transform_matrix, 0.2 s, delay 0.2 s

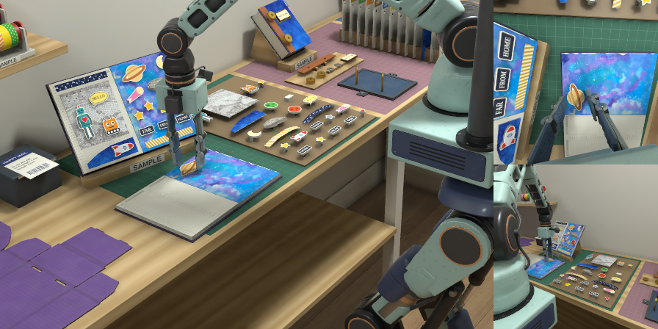R 512 316 44, -1 -1 -100, -95 -30 1, 45. Base. Camera -633 1444 917, 57 -66 -49, -77 -63 -4
matrix: 0.299 -0.954 -0.009 0.512 -0.954 -0.299 -0.006 0.316 0.003 0.011 -1.000 0.044; gripper: 0.045
base: 0.000 0.000 0.000

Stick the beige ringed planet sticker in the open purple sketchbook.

matrix: 0.298 -0.954 -0.011 0.512 -0.954 -0.298 -0.007 0.316 0.004 0.012 -1.000 0.047
